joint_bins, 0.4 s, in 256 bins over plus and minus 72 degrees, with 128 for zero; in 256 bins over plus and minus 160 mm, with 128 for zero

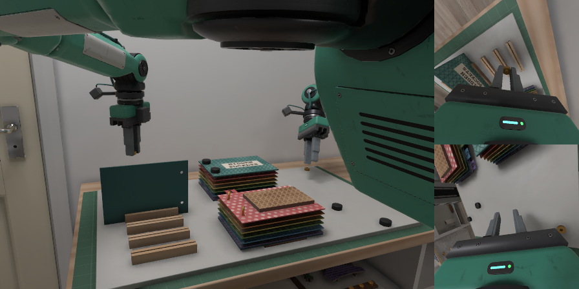R joints 74 33 -89 62 -69 92 -55, 640 -229 928, -44 31 -84, 87 -7 -48, 29. L joints 91 41 -105 79 93 -75 88, 691 293 984, 1 0 -100, 77 -63 1, 16. Torso joints 723. Base. Camera -116 355 1211, 91 -33 -26, -34 -94 2

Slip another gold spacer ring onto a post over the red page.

133 127 124 127 111 120 112 66 134 131 126 156 126 126 156 27 126 128 128 128
